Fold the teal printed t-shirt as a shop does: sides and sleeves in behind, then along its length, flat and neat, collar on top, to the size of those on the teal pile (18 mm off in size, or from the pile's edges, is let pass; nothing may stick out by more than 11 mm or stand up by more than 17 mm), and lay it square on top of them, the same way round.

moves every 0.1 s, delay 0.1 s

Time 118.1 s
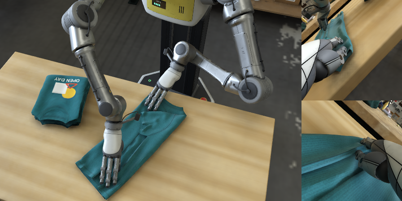C554 R466786381499599483492483402040t530604600i529655604m505666610r481657605e435684472 L508787464490598486555518581036t532392596i529345604m504333608r481343604e596741438

R499501500501494500500t501502498 L482503508502494498500
R499501501501494500500 L481503508502495498500
R499501501501494500500t500501499 L480503508502495498500m503508508
R499501501501494500500t500501499 L480503508502495498500m503508509
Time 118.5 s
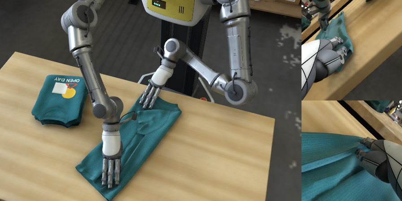C554 R465786381500599484501484401038t531606598i529655604m504667608r481657605e435684472 L500787467491598485547518586036t532392596i529345604m504333609r481343605e585749442

R500501501500493500500m501498503 L481503508502495498500i500501500
R500501502500493499500 L481503507502495498500
R500501503501494499500 L481503507502495498500m503509509
R500501503501494500500m501497504 L480503507502495498500
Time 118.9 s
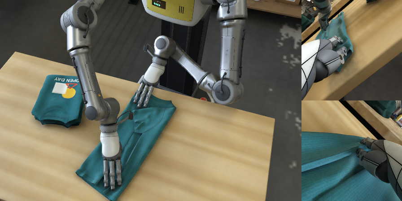C554 R465786380502599484510484402038t531607597i528655604m504667608r481657605e434685472 L492787469493598483539518590035t532392596i529346604m504333609r481344605e574754447

R501501503501494500500m501496504 L479503507503495498500
R501501504501494500500m501496505 L480503506503495498500
R501502505501494500500m501496504 L482502505502495499500
R501501504501494500500t499498503m501495505 L484502504502496499500m503509509
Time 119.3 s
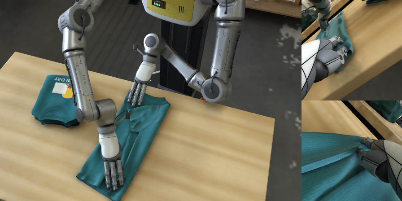C554 R465787379503599484519484403038t531607597i528655604m504668608r481657605e429690475 L484787471494598483531518593035t532392596i529346604m505334610r481344605e566763458

R502501504501495499500 L487503504502496499500
R501502504501496499500t499497504m501495505 L489503503502497499500m503509509
R501502504501497500500 L491503502502498499500
Rt499497504m502496505 L493502501
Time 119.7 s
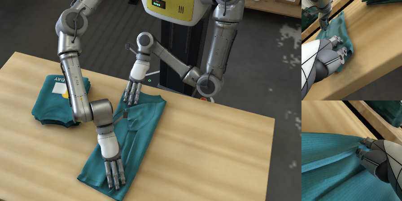C554 R465786380505599484524483404038t531607599i528655604m504666609r481657605e424696478 L479787472496598482526518595035t531392596i529346604m505335610r481344605e563770470

R502501503t499496504 L496502501503500499500
Rt499496504m502496505 Lm502508509
Rt499496505
L500503501
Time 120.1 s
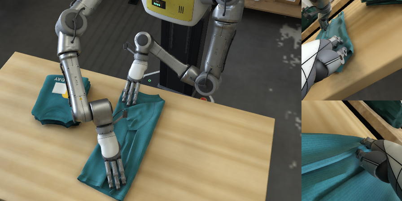C554 R466786380505599483524483405039t531605600i528655604m505665610r481657605e424696478 L478787472496598483525518595035t531392596i529346604m505335611r481344605e562771472

Rt499496504e496518506 Lm502508508e504506513
R501502503502499501500
R499500503t499496504 L500501500
R500497502 L500498499e501503506
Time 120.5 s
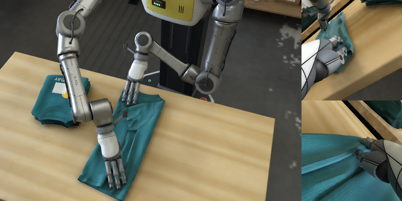C554 R466786380505599484525483405040t530604600i528655604m505665611r481657605e423700480 L478787472496598483525518595035t531392597i529346604m505335611r481344605e563772476

R501492502t500499502 L499493498m502507507e499505512
R501486503t500501500m500498502 L499489497t499502503e497506514
R501480503 L499485496t499502503m502503503e495505514
R501475502500501500500m499503497 L498480494t499502503m501500500e493504514
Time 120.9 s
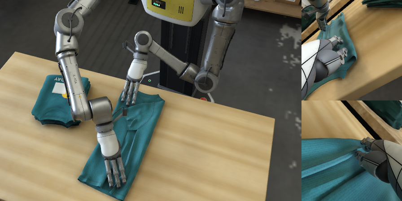C554 R465781380504599485525484405039t530604602i528655604m506662614r481657605e421695479 L478782470497599485526516595034t531394600i529346604m507341617r481344605e561774481

R500472502500503500500e499473497 L498477489500503500500m499495495e494500504
R498468502501506500500m499502497e502465496 L499475485500506500500m498494494e496495489
R495467503501507500500e502463498 L502474481500508500500m498495495e500492479
R493468504501507501500e500466501 L504475478501509500500e503491477
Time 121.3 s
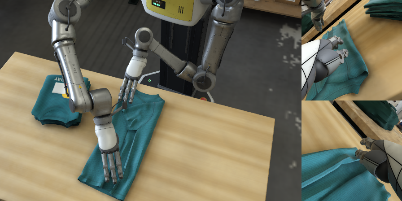C554 R464768380504599485518484403039t530604601i528655604m505665610r481657605e421679478 L477772464496599486533515593038t530395601i529346604m505335611r481344605e559773479

R490470506501507501500 L505476477501508501500e505491477
R486471507501507500500 L507478476500508501500
R484473508501507500500 L509480475500507500500
R483476509501507501500 L511482474500507500500
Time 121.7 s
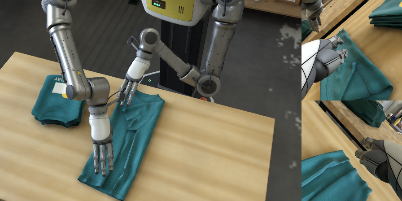C554 R458756382502599485508485401039t530604601i528655604m505665610r481657605e419666481 L480763453494599488544513589039t530395601i529346604m505335611r481344605e563769469

R482478509501506501500 L512483474500507500500
R481479509501505501500 L513485473500506500500
R479481509501505500500 L514487473500506501500
R478482509501506500500 L514488472500506501500e522489481
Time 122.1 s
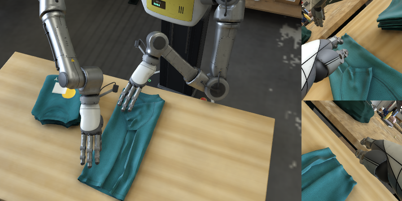C554 R449747386500599486499486401039t530604601i528655604m505665610r481657605e414658485 L485757441493599490553513584039t530395601i529346604m505335611r481344605e570765462

R477484510501506500500 L515489472500505500500
R477486510501505500500 L516490472500505500500
R476487510501504501500 L516492472500505500500
R476488510501504501500 L516494472500505500500
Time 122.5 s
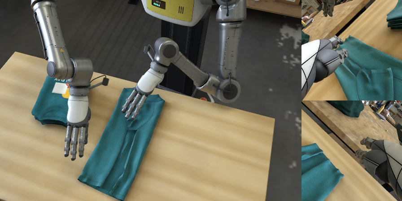C554 R438741389499599487492487401039t530604601i528655604m505665610r481657605e409654491 L492753429492599491560512579039t530395601i529346604m505335611r481344605e579761455

R478490510500505500500e492494509 L515495473500505501500
R480492509500504500500e493495508 L514496476500504501500
R483493508501503500500 L512497480500503500500
R486495507501503500500 L509498484499502500500
